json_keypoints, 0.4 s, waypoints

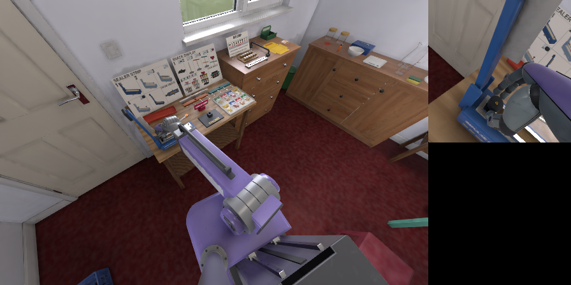R 635 216 88, -1 13 -99, 91 41 4, 31, tips 16 24 122, 24 70 122, 6 71 122, -8 31 77, -18 32 69. Base. Camera 19 141 831, 49 -23 -84, -43 -90 0
{"arm": {"points": [636.1, 200.9, 207.5, 611.4, 205.7, 87.4, 658.0, 226.4, 89.5], "thumb": [16.3, 24.1, 121.5], "index": [23.6, 69.6, 122.3], "middle": [6.3, 70.8, 122.3], "ring": [-8.0, 31.4, 77.4], "little": [-18.1, 31.7, 69.3]}, "base": [0.0, 0.0, 0.000]}

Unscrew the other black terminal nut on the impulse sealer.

{"arm": {"points": [624.7, 207.3, 208.3, 612.0, 225.1, 88.0, 656.6, 210.8, 90.3], "thumb": [15.0, 27.9, 122.5], "index": [23.7, 67.1, 123.0], "middle": [6.6, 66.9, 123.0], "ring": [-9.0, 31.4, 77.8], "little": [-17.9, 31.8, 70.9]}, "base": [-0.1, -0.1, 0.000]}
